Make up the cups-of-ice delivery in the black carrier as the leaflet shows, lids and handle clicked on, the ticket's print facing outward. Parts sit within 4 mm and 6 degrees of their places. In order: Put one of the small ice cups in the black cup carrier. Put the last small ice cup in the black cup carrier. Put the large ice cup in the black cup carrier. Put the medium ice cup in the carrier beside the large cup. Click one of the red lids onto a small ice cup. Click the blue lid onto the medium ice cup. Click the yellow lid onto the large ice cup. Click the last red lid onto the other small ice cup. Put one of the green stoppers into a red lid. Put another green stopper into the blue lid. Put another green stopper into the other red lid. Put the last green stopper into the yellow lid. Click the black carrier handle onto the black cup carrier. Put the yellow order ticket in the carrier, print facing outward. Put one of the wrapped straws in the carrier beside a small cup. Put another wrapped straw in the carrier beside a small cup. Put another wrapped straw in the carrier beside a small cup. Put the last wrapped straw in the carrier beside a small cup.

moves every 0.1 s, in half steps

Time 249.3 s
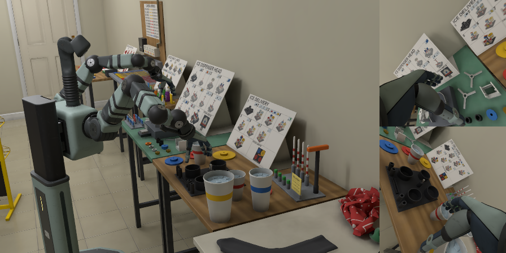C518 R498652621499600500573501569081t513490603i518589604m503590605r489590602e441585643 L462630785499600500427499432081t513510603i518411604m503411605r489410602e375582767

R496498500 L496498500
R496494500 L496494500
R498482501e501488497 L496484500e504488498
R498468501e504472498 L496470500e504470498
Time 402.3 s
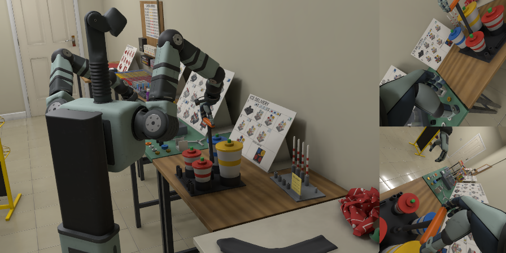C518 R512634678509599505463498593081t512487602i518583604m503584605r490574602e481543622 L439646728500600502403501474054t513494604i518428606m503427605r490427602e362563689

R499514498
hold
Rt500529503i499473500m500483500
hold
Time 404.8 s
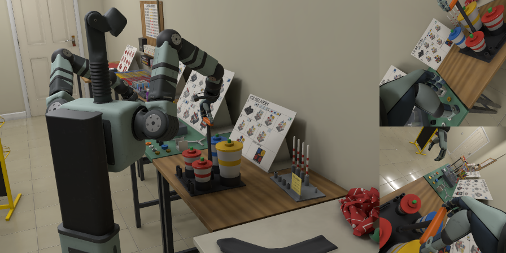C518 R511632678506600498467504594081t513487602i517583604m503583605r490574602e479543622 L439646728500600502403501474054t513494604i518428606m503427605r490427602e362563689

R499510498
R499512498
R499512498
R499508498
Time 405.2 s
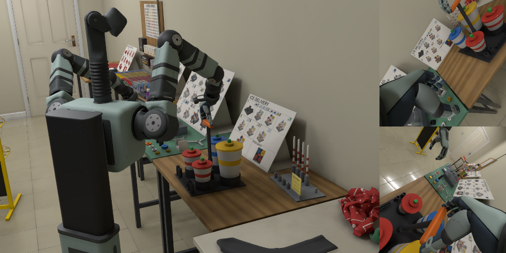C518 R511635678506600498467504594081t513487602i517583604m503583605r490574602e480544623 L439646728500600502403501474054t513494604i518428606m503427605r490427602e362563689

hold
hold
hold
R501508497
R501520497
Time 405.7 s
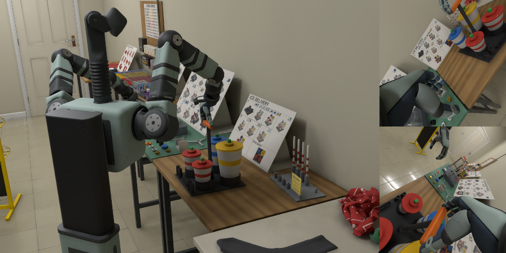C518 R511636678506600498467504594081t513487602i517583604m503583605r490574602e481544624 L439646728500600502403501474054t513494604i518428606m503427605r490427602e362563689

R499526498
R498524496
R498520496
R500520496
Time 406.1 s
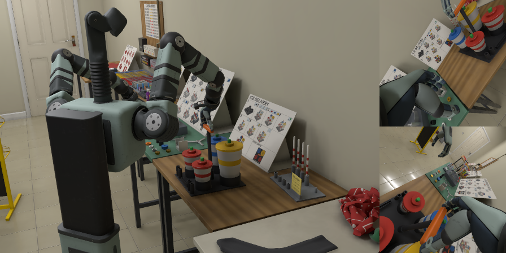C518 R511640678506600498467504594081t512486602i517583604m503583605r490574602e482546626 L439646728500600502403501474054t513494604i518428606m503427605r490427602e362563689

R498524496t500528503i500472500
R501526497t501537502i500474500m500485499
hold
R501520497
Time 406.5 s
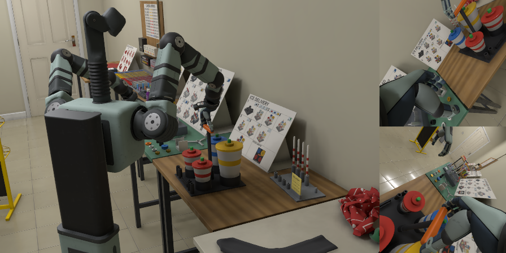C518 R511641678507600499467504594081t512486602i517583604m503584605r490574602e483546626 L439646728500600502403501475054t513494604i518428606m503427605r490427602e362563689

R499508498
R499494498
R499492498
R496494497
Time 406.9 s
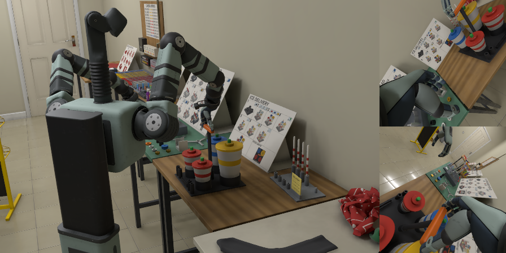C518 R512640678506600498467504594081t512487602i517583604m503584605r490574602e482546626 L440647728500600502403500475054t513494604i518428606m503427605r490427602e362563689

hold
hold
R496496497t501528504i500480501m501488500
R499496498t500509502i500493501m500496500
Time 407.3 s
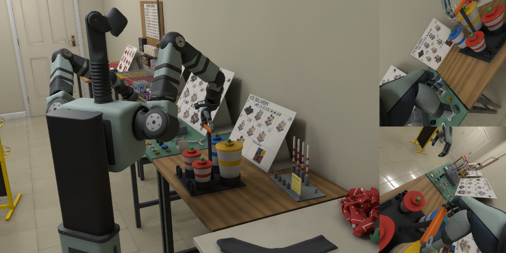C518 R512640678506600498467504594081t512487602i517584604m503584605r490574602e482546625 L439646728500600502403501474054t513494604i518428606m503427605r490427602e362563689

Rt500499500i500501500m500501500
R498496496r500501500
Rr500502500
R498494496t501500500i500501500m500501500
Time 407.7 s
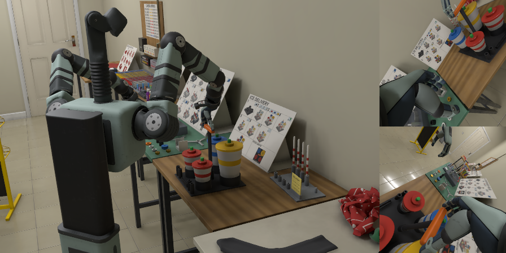C518 R512640678506600498467504594081t512485601i517586604m503586605r490575602e482545625 L439646728500600502403501474054t513494604i518428606m503427605r490427602e362563689

R499480498t501498499i500503500m500503500r500504500
R501468497t501496498i500505500m500507499r500509500
R501470497t500496497i500509497m500509497r500513499
R499482498t500496497i500508496m501509496r500517496
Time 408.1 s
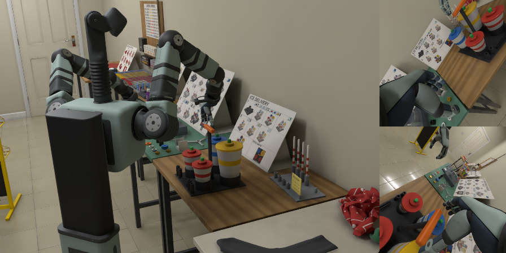C518 R512635678506600498467504594081t513482600i517591603m503592604r490584602e481544623 L439646728500600502403501474054t513494604i518428606m503427605r490427602e362563689

R499492498t500499499r500514496
hold
Rt500502501
Rr500501499
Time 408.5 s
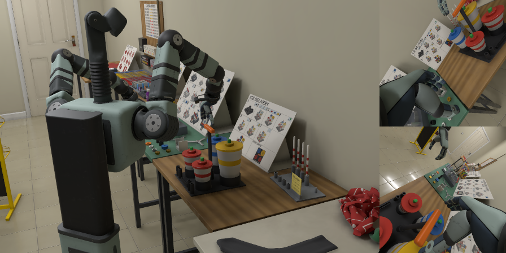C518 R512634678506600498467504594081t513481599i517597600m504598601r490597599e481543622 L439646728500600502403501474054t513494604i518428606m503427605r490427602e362563689

Rt501501500
Ri501499501m500499501r500499500
Rt500502502i502496503m500497502r500481503
Rt500505503i502494504m501495503r500449492
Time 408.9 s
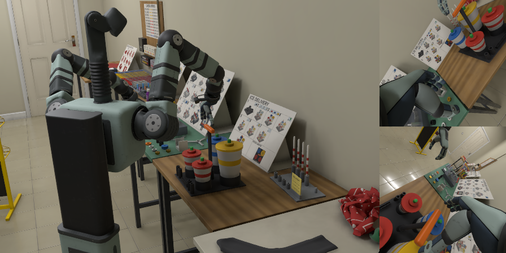C518 R512634678506600498467504594081t513483600i519595602m504596602r490586600e481543622 L439646728500600502403501474054t513494604i518428606m503427605r490427602e362563689

Rt499507503i502493503m502493503r501442471
Ri501495502r502459457
Rr502484465
Rt500501501m500499501
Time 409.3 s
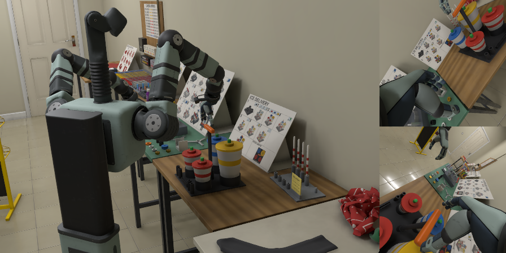C518 R512634678506600498467504594081t512489603i520589604m506590605r491534559e481543622 L439646728500600502403501474054t513494604i518428606m503427605r490427602e362563689

hold
hold
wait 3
R503496496500502500500t500503501i500498501m500499500
R520482486500512500500t500508501i500493501m500496500
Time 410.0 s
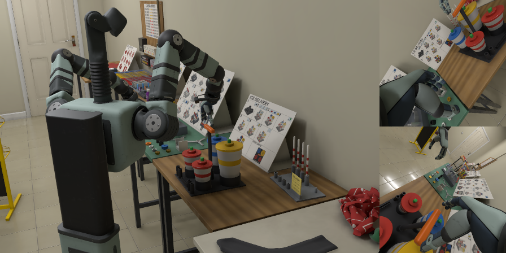C518 R512634678506600498468504595081t513491604i520588605m505590605r492534556e481543622 L439646728500600502403501474054t513494604i518428606m503427605r490427602e362563689

R540470473503526501500t500511501i500490501m500492500e498492483
R558480464503534501500t500512500i500488500m500490500
R565500460503538501500t500511500i500489500m500489500
R569522459500538500500t500511500i500489500m500489500
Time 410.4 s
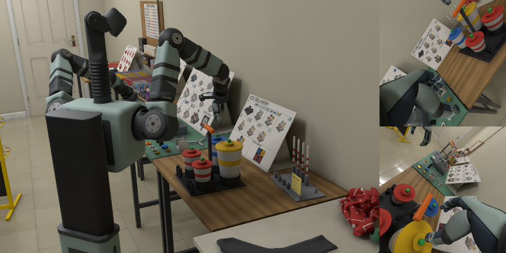C518 R525631670505600498493502600058t513505604i520573605m505578605r492534556e482542618 L439646728500600502403501474054t513494604i518428606m503427605r490427602e362563689

R570536458500538500500t500512500i500489500m500489500
R569540459501538502500t500512500i500489500m500489500
R569538459503538501500t500510500i500493500m500489500
R570538456502538499500t500503500i500495500m500490500
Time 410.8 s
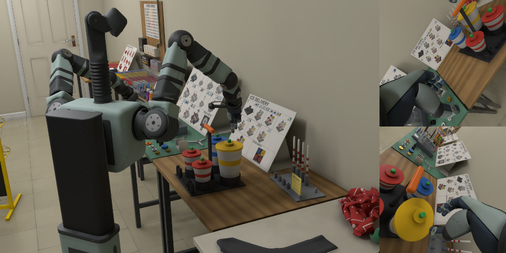C518 R540640662503600498521502598033t513518605i520562605m505564605r492534556e490544619 L439646728500600502403501475054t513494604i518428606m503427605r490427602e362563689

R570538456502538499500t500503500i500496500m500495500
R569538459502538499500i500498500
R569538459502540499500t501513497i499493498m500495498r500500498
R567538459503540501500t500501500i500499500m500498500r500500499
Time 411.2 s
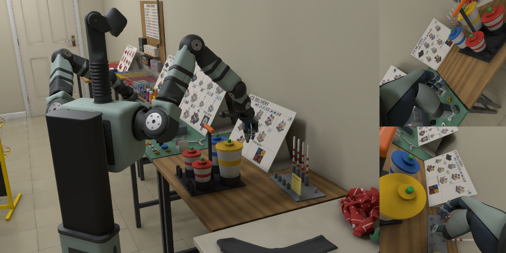C518 R555648653502600498548501588021t513524604i519556605m505558605r492534555e499548620 L439646728500600502403501474054t513494604i518428606m503427605r490427602e362563689

R567538459503538501500t500508498i500496499m500495499r500500499
R569538459502538499500t499495501i501503501m500501501r500500501
R568538457502538499500
R566536458502538499500
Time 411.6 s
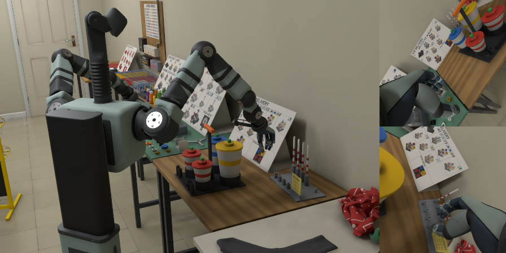C518 R569657645501600498571500571024t512522604i520558605m505558605r492534555e509554620 L439646728500600502403501474054t513494604i518428606m503427605r490427602e362563689

R567536459502538499500i500501500
R567538459503540501500
R567538459503540501500
R565538460502538499500
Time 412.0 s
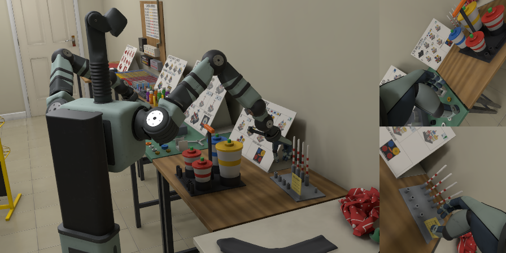C518 R584665636500600499588500548026t512520604i520559605m505558605r492534556e518562621 L439646728500600502403501474054t513494604i518428606m503427605r490427602e362563689

R562536462502534499500
R548530471502528499500
R534524478502522499500
R518514486500514500500
